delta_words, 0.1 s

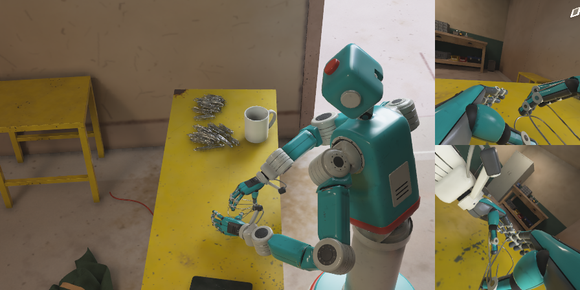R 42 1293 1236, -24 93 -29, -90 -32 -29, 55, tips 11 -1 81, 14 65 83, 2 63 83, -8 64 81, -17 60 71. L -3 1298 1217, -11 38 92, 99 14 6, 63, tips 11 8 81, 14 -70 82, 3 -70 83, -8 -71 80, -19 -68 68. Camera 1857, -2 65 76, 100 2 0

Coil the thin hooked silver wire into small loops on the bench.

R left 3 down 4 away 12 tipaway 0 open 8t501490497i500494501m500507499r500504499l497503498 L up 1 away 1t499500500i500501500m500500500r500500500l501500499
